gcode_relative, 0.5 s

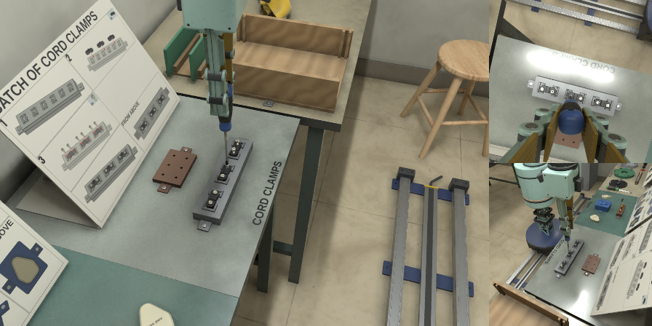R 630 -601 214, 0 0 -100, -12 99 0, 32. Camera 394 28 726, 21 -67 -71, -96 -29 0

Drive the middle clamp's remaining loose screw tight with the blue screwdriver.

G91 G1 X-0.3 Y-2.8 Z-0.2 A0.1 B-0.5 C-31.2 S0.0
